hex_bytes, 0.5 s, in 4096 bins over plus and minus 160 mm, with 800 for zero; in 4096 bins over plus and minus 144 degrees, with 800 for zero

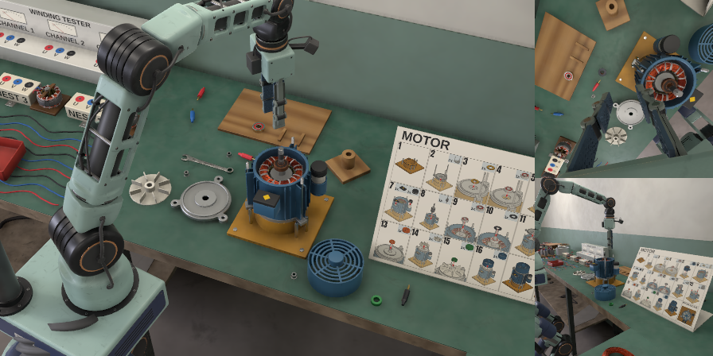R -10 1117 1254, 0 100 1, 39 1 -92, 44. Camera 1358, -2 73 69, 100 2 0

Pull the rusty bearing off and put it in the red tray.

6EBC39826800800800ADE
